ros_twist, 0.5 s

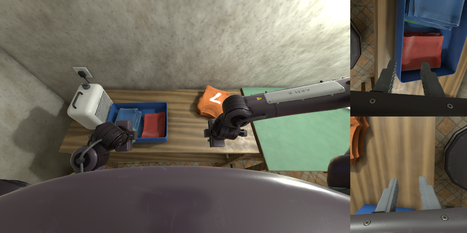R 351 -165 171, 25 0 -97, -97 -1 -25, 32. L 338 192 211, 38 1 -93, 93 2 38, 38. Base. Head 0 60. Camera 121 1 760, 50 0 -87, 0 -100 0

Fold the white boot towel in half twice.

right_twist: {linear: {x: 0.000, y: -0.003, z: 0.000}, angular: {x: 0.00, y: 0.00, z: 0.00}}
right_gripper: {position: 0.032}
left_twist: {linear: {x: 0.000, y: -0.003, z: 0.001}, angular: {x: 0.00, y: 0.00, z: 0.00}}
left_gripper: {position: 0.038}
cmd_vel: {linear: {x: -0.063, y: -0.279}, angular: {z: 0.008}}
head: {pan: 0.00, tilt: 0.00}
